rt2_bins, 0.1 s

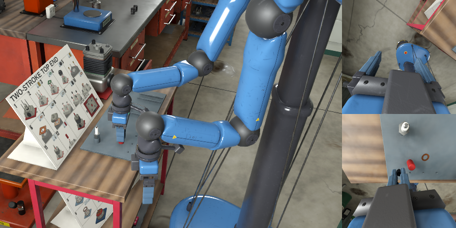R 466 44 867, 0 0 -100, -2 -100 0, 12. L 347 347 940, 0 0 -100, 17 -99 0, 94. Base. Camera 309 1145 1775, -1 -81 -58, -100 -4 8

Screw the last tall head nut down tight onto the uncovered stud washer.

0 132 114 137 127 128 153 254 128 128 128 128 128 128 0 128 128 128
